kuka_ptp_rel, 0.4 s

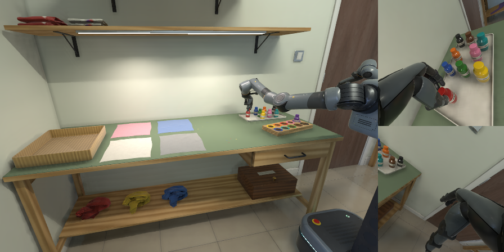R joints 29 61 -8 133 55 -100 48, 520 -249 205, 0 0 -100, 100 0 0, 96, tips 17 -13 122, 29 106 123, 6 107 125, -18 107 121. L joints 60 40 -17 47 68 -76 -40, 747 344 75, 1 -2 -100, -76 64 -1, 24, tips 17 -27 124, 25 -68 124, 6 -67 124, -13 -41 66. Torso joints 530. Base. Camera -601 1061 489, 92 -16 -36, -17 -98 -2

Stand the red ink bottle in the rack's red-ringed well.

L: PTP_REL {A1 0.02, A2 -0.01, A3 -0.01, A4 -0.05, A5 0.01, A6 0.01, A7 -0.03}
L: GRIP(1.7)
L: SET_thumb({thumb_x 0.1, thumb_y -3.0, thumb_z 0.1})
L: SET_index({index_x -0.5, index_y 6.7, index_z 0.0})
L: SET_middle({middle_x 0.0, middle_y 6.6, middle_z 0.1})
